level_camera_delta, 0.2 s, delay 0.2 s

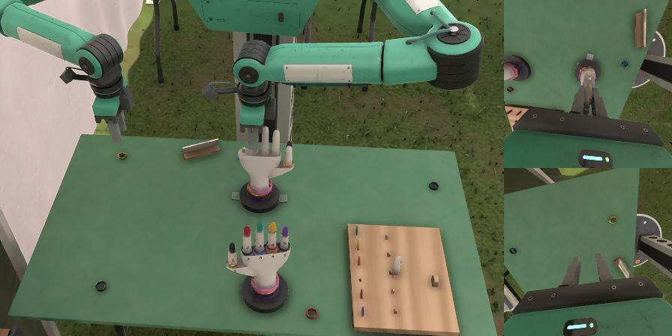R -310 916 1015, 1 100 1, 8 -1 100, 31. L -2 906 972, 0 100 0, 9 0 100, 14. Base. Camera 1094, 0 71 70, 100 1 0

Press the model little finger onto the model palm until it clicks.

R500500501 L500498500500500500514 B500500500
